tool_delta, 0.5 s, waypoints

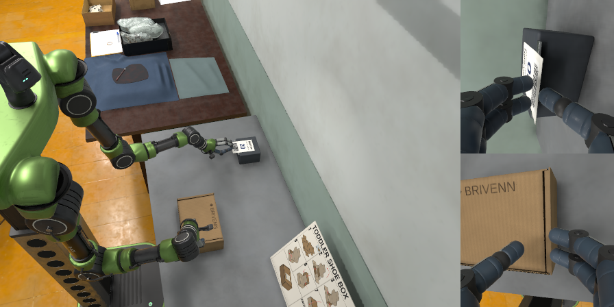R -93 1272 624, 19 93 30, 25 25 -93, 25, tips 0 -22 145, 12 20 146, -12 20 146. L 37 1364 1164, 95 26 18, -25 97 -5, 6, tips 0 10 143, 12 -12 145, -12 -13 145. Base. Camera 1444, 2 77 64, 100 -3 0

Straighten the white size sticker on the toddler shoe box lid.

R500500500500500500501t500500500i500500500m500500500 L501500509500500500501t500501503i500502502m500502502 B500500500
